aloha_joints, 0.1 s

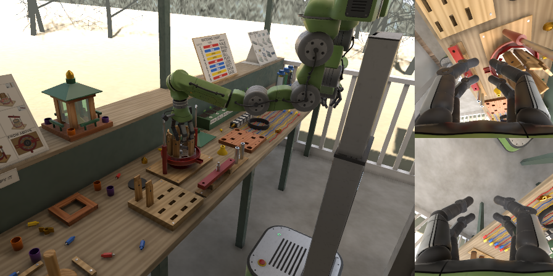R joints 85 -19 62 67 123 144 -6, 112 -583 202, 0 0 -100, 72 69 0, 35, tips 18 -26 147, 18 26 147, -18 26 147, -18 -26 147. L joints 23 0 65 40 130 140 -95, 504 361 222, -4 -8 -100, 94 -33 -1, 17, tips 18 17 146, 18 -17 147, -18 -17 146, -18 17 146. Torso joints 809. Base. Camera -179 1259 785, 48 -76 -44, -83 -55 5
[0.405, -0.006, 1.138, 0.702, 2.266, 2.443, -1.662, 0.14, 0.018, 0.017, 0.146, 0.018, -0.017, 0.147, -0.018, -0.017, 0.146, -0.018, 0.017, 0.146, 1.492, -0.323, 1.085, 1.172, 2.152, 2.509, -0.108, 0.28, 0.018, -0.026, 0.147, 0.018, 0.026, 0.147, -0.018, 0.026, 0.147, -0.018, -0.026, 0.147, 0.809, 0.000, 0.000, 0.000]

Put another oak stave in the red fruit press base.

[0.485, -0.013, 1.088, 0.777, 2.288, 2.479, -1.413, 0.14, 0.018, 0.016, 0.146, 0.018, -0.017, 0.147, -0.018, -0.017, 0.146, -0.018, 0.017, 0.146, 1.491, -0.323, 1.085, 1.172, 2.152, 2.509, -0.107, 0.28, 0.018, -0.026, 0.147, 0.018, 0.026, 0.147, -0.018, 0.026, 0.147, -0.018, -0.026, 0.147, 0.809, 0.000, 0.000, 0.000]
